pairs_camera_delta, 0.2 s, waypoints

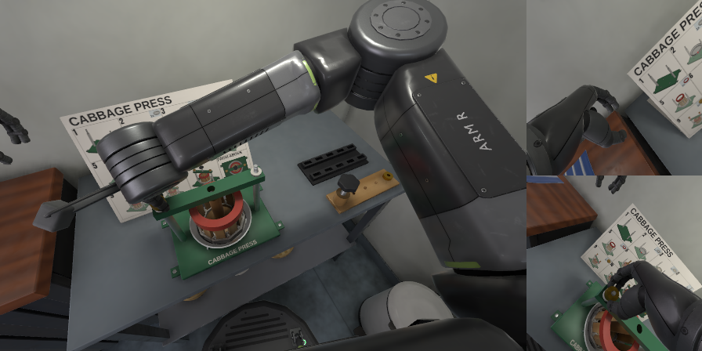R -211 53 434, -1 62 78, -65 -60 47, 21, tips 10 29 124, 25 65 125, 6 65 125, -10 43 56, -22 42 51. L -519 -58 444, 0 62 78, 23 76 -60, 45, tips 16 -17 125, 24 -77 126, 7 -77 126, -10 -40 66, -22 -39 59. Base. Head -9 49. Camera 574, 1 -62 -78

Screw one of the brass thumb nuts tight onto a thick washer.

R: position x=+0 y=+1 z=+0 rotation rx=-0.2 ry=+0.4 rz=+0.3 grip=+2 thumb thumb_x=+1 thumb_y=-1 thumb_z=+0 index index_x=+0 index_y=+1 index_z=+0 middle middle_x=+0 middle_y=+2 middle_z=+0 ring ring_x=+0 ring_y=+0 ring_z=+0 little little_x=+0 little_y=+0 little_z=+0 | L: position x=+0 y=+0 z=+0 rotation rx=+0.1 ry=-0.4 rz=-0.4 thumb thumb_x=+0 thumb_y=+0 thumb_z=+0 index index_x=+0 index_y=+0 index_z=+0 middle middle_x=+0 middle_y=+0 middle_z=+0 ring ring_x=+0 ring_y=+0 ring_z=+0 little little_x=+0 little_y=+0 little_z=+0 | base forward=+0 left=+0 turn_left=+0.0
